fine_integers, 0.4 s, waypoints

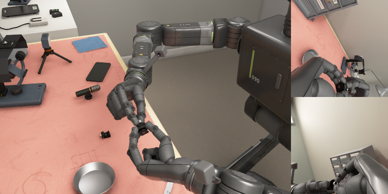R 593 101 220, 7 95 -30, 85 10 51, 0, tips 13 39 124, 17 56 125, 6 44 64, -10 41 57, -21 41 52. L 594 131 215, -8 -97 23, -84 19 51, 14, tips 15 -31 124, 24 -59 125, 6 -61 125, -10 -43 56, -22 -42 51. Camera 771 526 616, -34 -74 -58, -91 42 0
59261,10073,22031,-11149,-18694,-14287,0,1273,3903,12393,1658,5574,12546,637,4403,6448,-956,4076,5718,-2142,4093,5204,59395,13051,21503,11760,-7272,7893,1418,1490,-3087,12377,2350,-5906,12549,601,-6103,12454,-1011,-4259,5615,-2194,-4176,5071

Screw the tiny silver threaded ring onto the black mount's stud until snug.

59229,10131,21999,-11865,-18006,-13726,0,1873,4903,12093,1768,4461,12081,637,4503,6248,-1056,4176,5618,-2142,4193,5104,59433,12965,21399,11792,-7283,7885,22,1754,-5495,11479,2105,-4601,12062,624,-4998,12001,-1063,-4206,5587,-2155,-4177,5060
